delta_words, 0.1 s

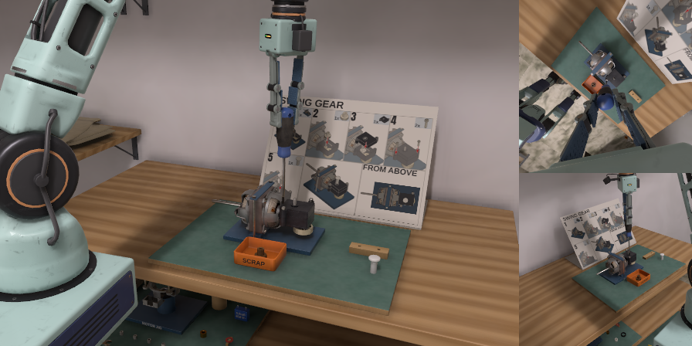R 50 233 992, -2 100 0, 79 2 61, 31. Base. Camera 533, 0 34 94, 100 0 0

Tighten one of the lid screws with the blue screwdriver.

R down 4 ccw 29 close 31 B500500500
